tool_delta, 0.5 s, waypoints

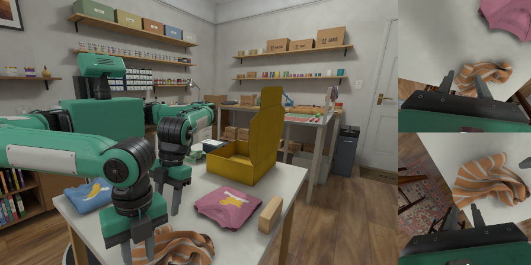R -118 333 297, 0 100 0, 82 0 57, 31. L -90 320 443, -12 98 -15, 84 2 -54, 50. Base. Camera 401, 0 25 97, 100 0 0

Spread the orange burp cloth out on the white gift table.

R492502514500500500500 L499502503501500500500 B500500500
